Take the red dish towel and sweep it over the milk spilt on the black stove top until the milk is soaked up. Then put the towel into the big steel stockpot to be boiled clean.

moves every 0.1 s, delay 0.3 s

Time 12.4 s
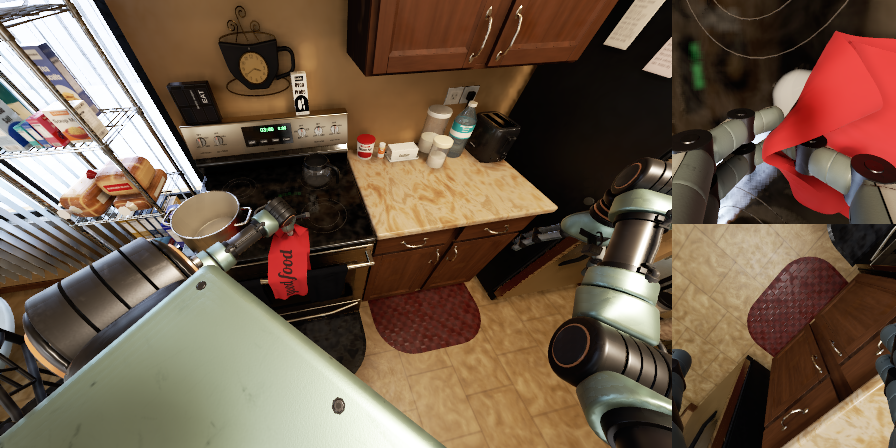C550 R633621324500600500417500556126t500425646i512574647m488574647e591589264 L453672394493586551517552416000t500502640i512492645m488492645e412616299 E534550

L499501527
L499501528502501499500
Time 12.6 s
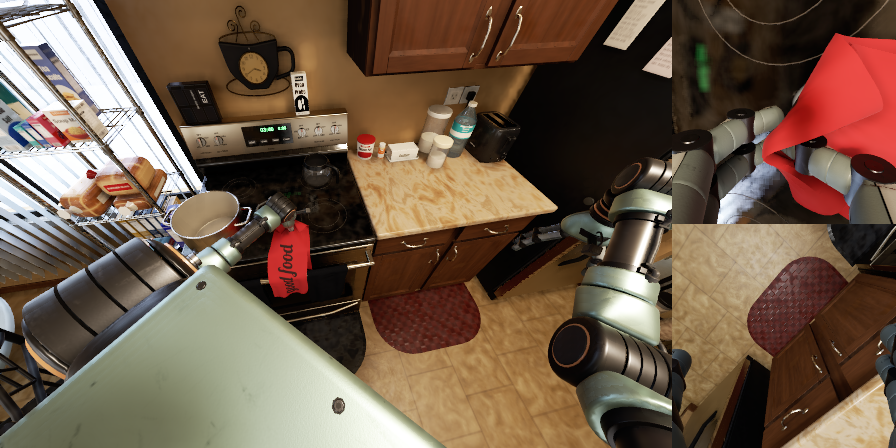C550 R633621324500600500417500556126t500425646i512574647m488574647e591589264 L453672399493585552517552416000t500502640i512492645m488492645e415617302 E534550

L499501527
L499498527
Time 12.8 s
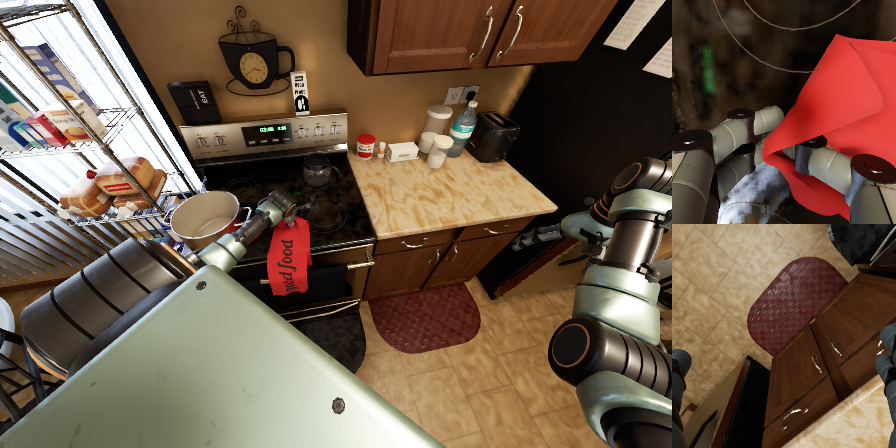C550 R633621324500600500417500556126t500425646i512574647m488574647e591589264 L453672405493585552517553417000t500502640i512492645m488492645e418617305 E534550

L499494526501500500500
L499490523
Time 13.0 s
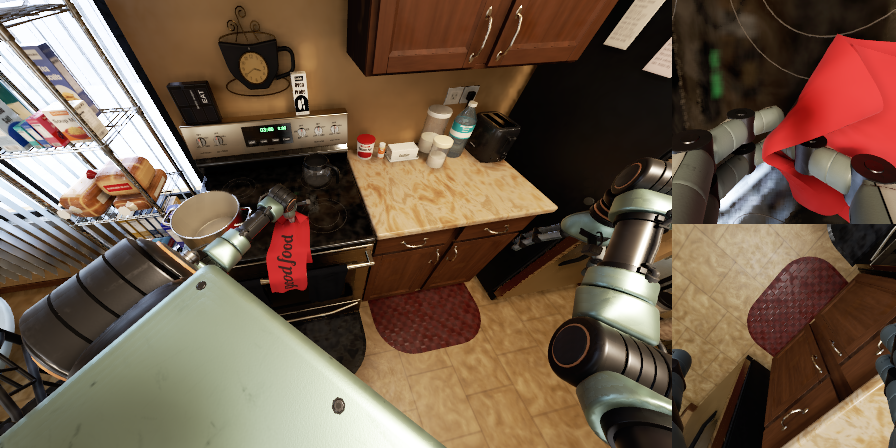C550 R633621324500600500417500556126t500425646i512574647m488574647e591589263 L453672410494584553517554417000t500502640i512492645m488492645e421616308 E534550

L499487520501500499500
L499484517
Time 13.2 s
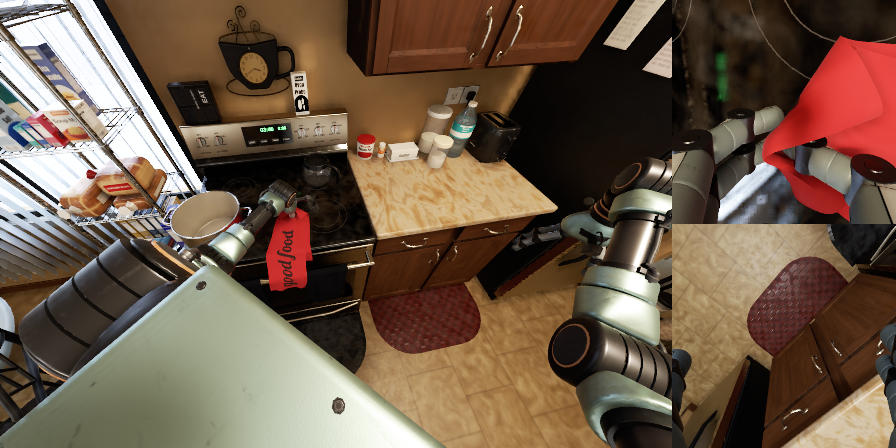C550 R633621324500600500417500556126t500425646i512574647m488574647e591589264 L453672415494584553517554417000t500502640i512492645m488492645e425616312 E534550

L499483513501500499500
L499481510
